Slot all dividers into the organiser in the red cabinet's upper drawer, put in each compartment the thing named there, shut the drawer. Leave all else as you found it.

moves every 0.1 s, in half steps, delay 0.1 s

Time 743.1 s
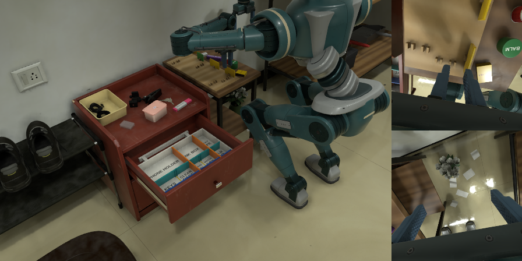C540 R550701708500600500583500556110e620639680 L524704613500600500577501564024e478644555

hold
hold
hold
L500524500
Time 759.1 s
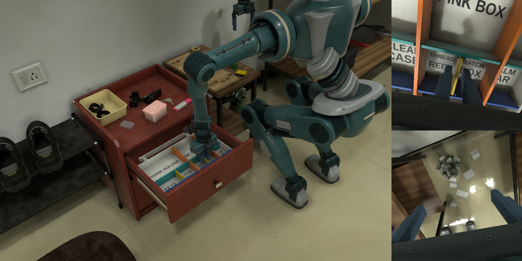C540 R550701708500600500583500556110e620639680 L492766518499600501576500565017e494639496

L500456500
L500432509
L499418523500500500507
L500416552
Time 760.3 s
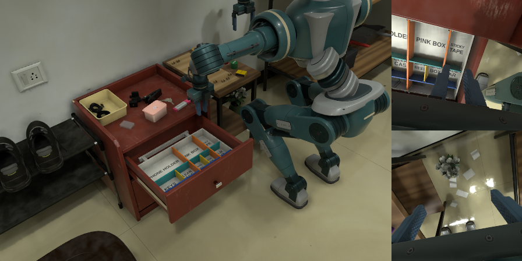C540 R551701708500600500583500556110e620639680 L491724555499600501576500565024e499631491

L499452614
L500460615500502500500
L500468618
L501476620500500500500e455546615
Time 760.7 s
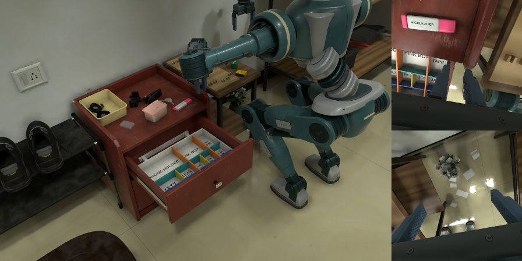C540 R550701708500600500583500556110e620639680 L491713579499600500577500564024e487643506

L501482622e464534624
L500484623
L501488622
L501488622
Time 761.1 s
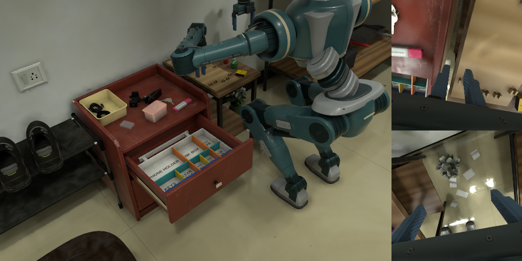C540 R550701708500600500583500556110e620639680 L491709605500600500577500564024e479651532

L501488620
L500486623
L499486621e523498615
L500488618e531490613
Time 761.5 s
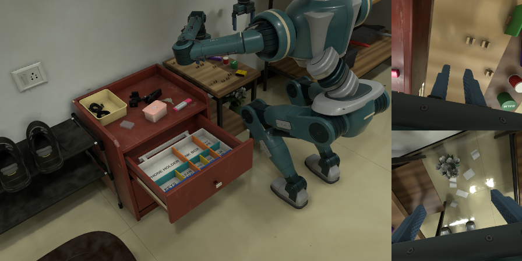C540 R550701708500600500583500556110e620639680 L491706632500600500577500564024e480655558

L499488614501502502500
L501490590
L499494566
L496498534
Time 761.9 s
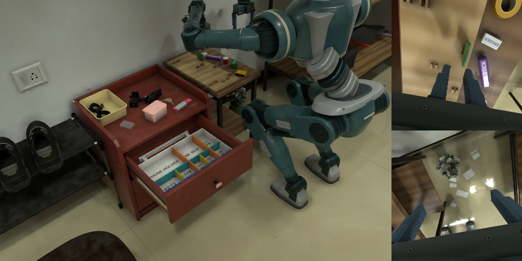C540 R551701708500600500583500556110e620639680 L491703655500600499577500564024e488653581

L498500513
hold
hold
hold
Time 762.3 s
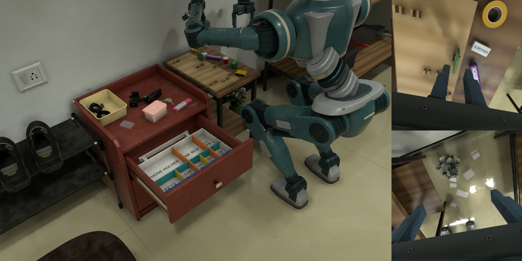C540 R550701708500600500583500556110e620639680 L491703660500600500577500564024e490652585

L500500500
L500508500
L499530498500498500500
L499550498
L499554498
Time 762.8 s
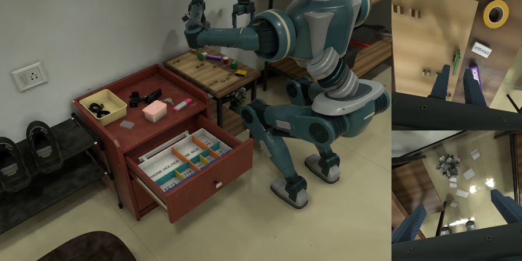C540 R551701708500600500583500556110e620639680 L491706659500600500577500564024e490654585

L500542500500500500476
L500522500
hold
hold
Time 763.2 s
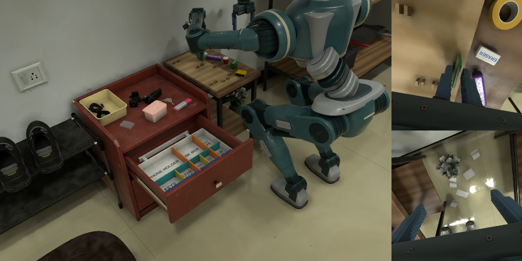C540 R550701708500600500583500556110e620639680 L491715659500600500577500564011e491658585

hold
hold
L500490500
L500466500
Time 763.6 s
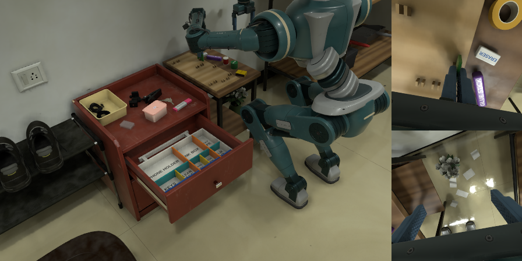C540 R550701708500600500583500556110e620639680 L491715659500600500577500564004e491658585

L499446489
L497440465e474470468
L496456437
L494486404
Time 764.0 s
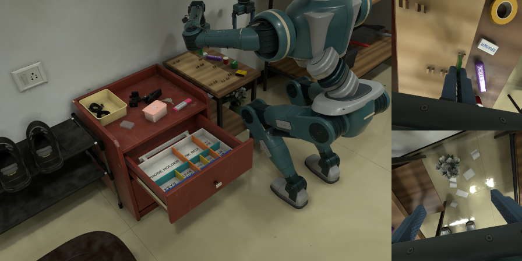C540 R551701708500600500583500556110e620639680 L491704654499600501577500564004e488654581

L492512384
L490520376
L492520375
L492522375
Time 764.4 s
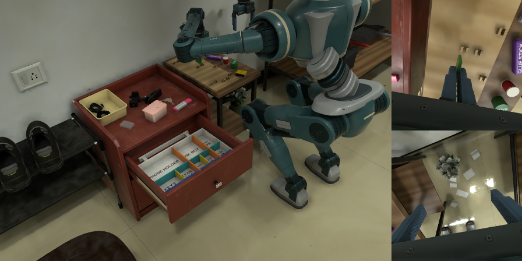C540 R550701708500600500583500556110e620639680 L489705630499600501577500564004e480654559

L492522375
L493522377
L493522377499500498500
L493524377
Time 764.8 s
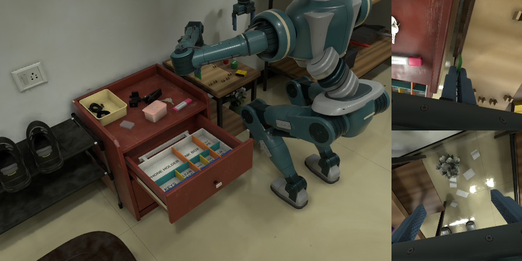C540 R550701708500600500583500556110e620639680 L488710603499600501577500564004e479652532

L492526375
L491528378
L491530378
L492530379e558444413
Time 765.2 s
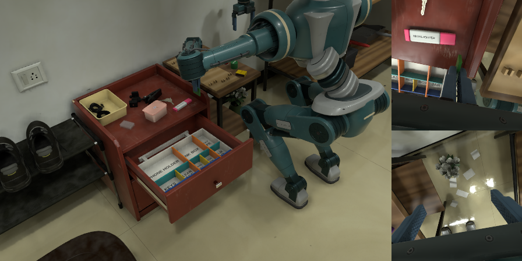C540 R550701708500600500583500556110e620639680 L486715577499600500577500564004e487643507

L492532379e562442421
L491534380e563444435
L491534378e562448446
L492534379
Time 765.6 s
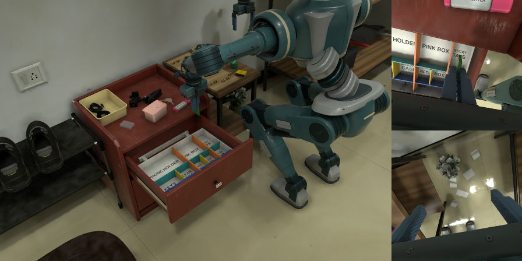C540 R550701708500600500583500556110e620639680 L485723550500600500577500564004e500631490

L493534381
L492536379
L492534379e539476479
L492534379
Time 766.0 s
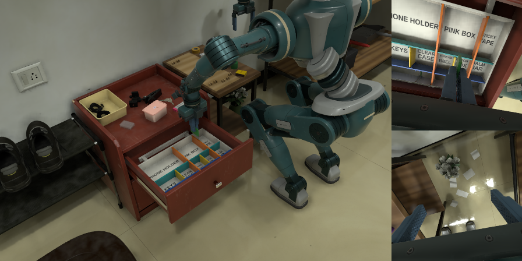C540 R551701708500600500583500556110e620639680 L483730525500600500577500564004e511621483

L491536380
L492536379
L493542390e511520487
L494556417
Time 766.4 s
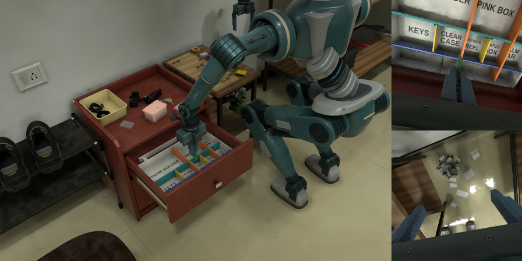C540 R550701708500600500583500556110e620639680 L482737502500600501576500565004e516619480

L496566446
L497560472
L497544490
L499522498
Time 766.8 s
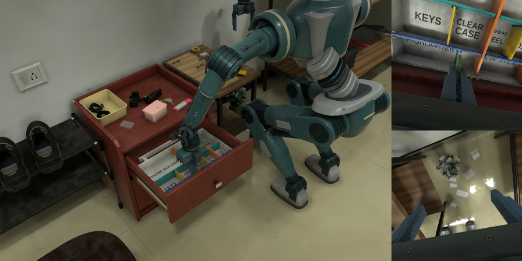C540 R550701708500600500583500556110e620639680 L481750489500600501576500565004e513628480

hold
hold
hold
L501508502
L503518501
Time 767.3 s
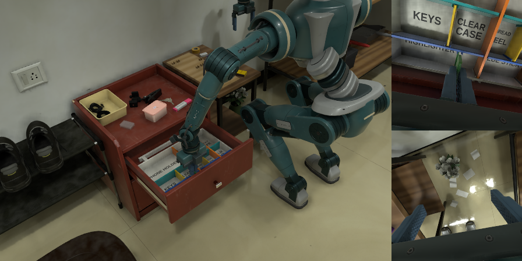C540 R551701708500600500583500556110e620639680 L481753489500600501576500565004e511630481

L501522502
L502522499
L500528500
L500536500
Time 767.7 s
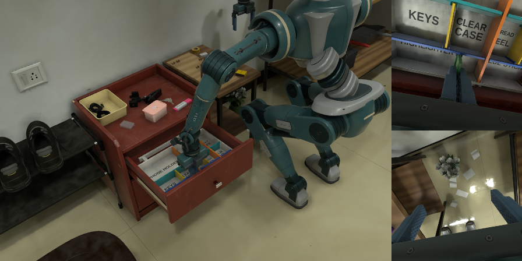C540 R551701708500600500583500556110e620639680 L481757489500600501576500565004e508633482

L499540503
L499534503e460520535
L500520500e465510532
hold
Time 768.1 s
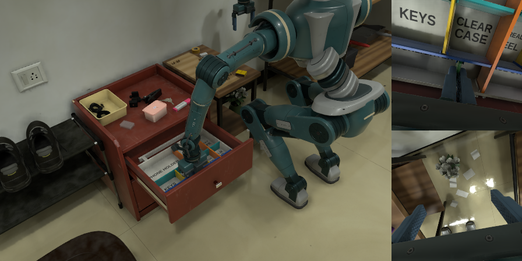C540 R550701708500600500583500556110e620639680 L481764489500600501576500565004e502638487

L500504500
hold
hold
L500500500
hold
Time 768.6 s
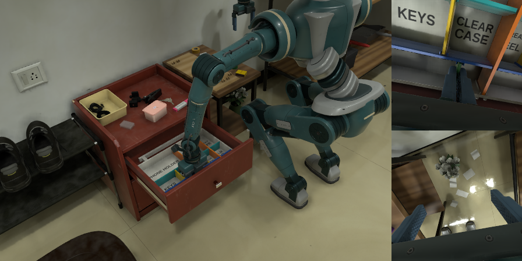C540 R551701708500600500583500556110e620639680 L481765489500600501576500565004e501638489

hold
hold
L500502500500500500513
hold
hold
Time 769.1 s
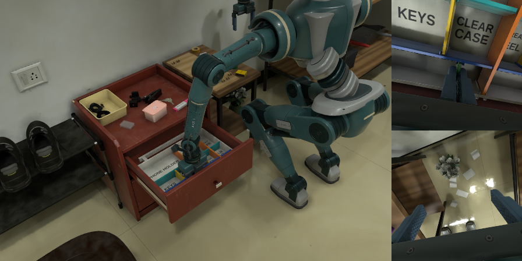C540 R551701708500600500583500556110e620639680 L481766489500600501576500565009e501638489

hold
L500498500
L502480499
L503456501500500500540
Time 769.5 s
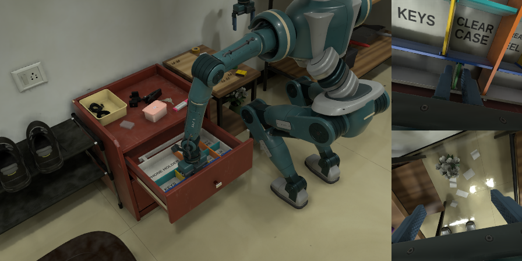C540 R550701708500600500583500556110e620639680 L481765489500600501576500565017e500638489

L502438521500500500540
L503430553503502501540
L503434582504506500533
L501442604506508499500
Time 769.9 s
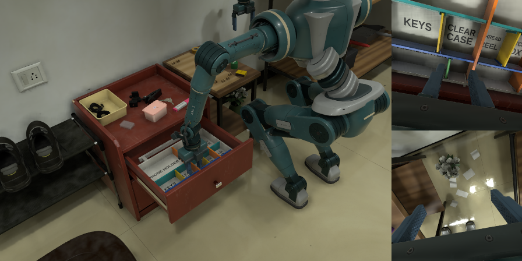C540 R550701708500600500583500556110e620639680 L482751496499600501577500564045e504627487

L502448614507508501500
L504448618507508501500e508484498
L503448616505510502500e505494497
L501448617505510502500e501502497
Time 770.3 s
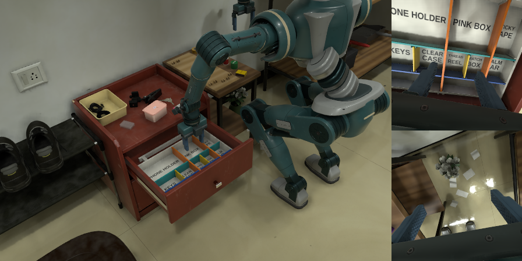C540 R551701708500600500583500556110e620639680 L482741517499600505581498559064e505620488

L502448614507508501500
L502448614507508501500
L502450614507510501500
L503450616507510501500
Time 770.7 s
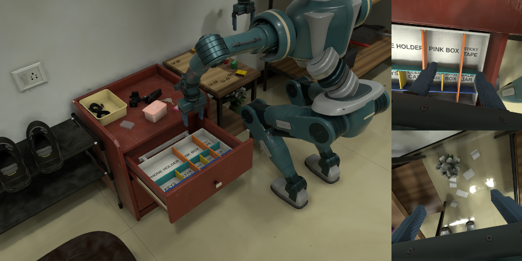C540 R551701708500600500583500556110e620639680 L482729542498600509585497553064e504622488

L504454618505510502500
L503460621506510503500
L502468623508508502500
L502474623507508501500
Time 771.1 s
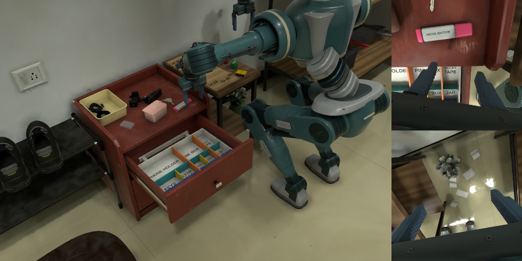C540 R550701708500600500583500556110e620639680 L483718571497599514589496546064e496631494

L502480623506510503500
L503484625506510503500
L504488627506510503500
L503494625506510503500e469556607
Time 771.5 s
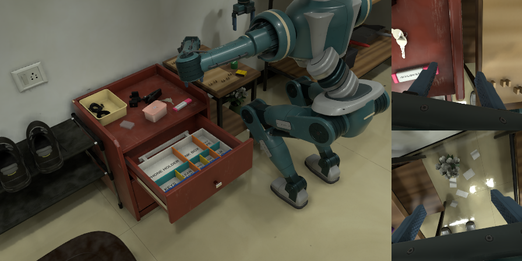C540 R550701708500600500583500556110e620639680 L483715594497598519591495540064e485647511

L503496625506510503500
L503496625507510505500
L503496625506510503500
L503494625506510503500
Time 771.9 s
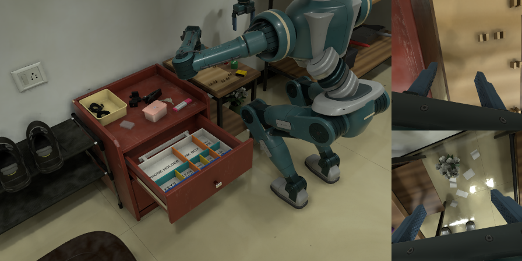C540 R550701708500600500583500556110e620639680 L484713625496597524595496532064e480658534

L503494625507510505500
L503496625507510505500
L502496626507508505500e526504608
L502496626507508505500e533494609
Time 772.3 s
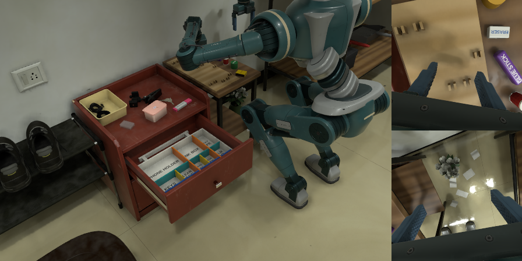C540 R550701708500600500583500556110e620639680 L484712652496596528597497525064e482663559

L501496622507510505500
L500496615507510505500
L501498595507508505500
L500498568
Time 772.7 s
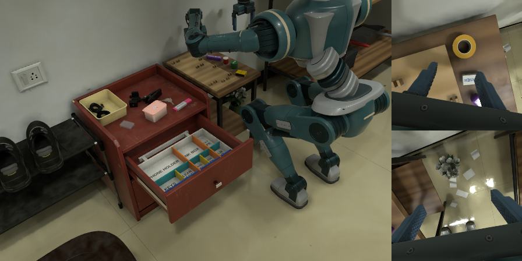C540 R550701708500600500583500556110e620639680 L485711678495595532598499518064e491662583

L496498536504502503500
L498500513
hold
hold
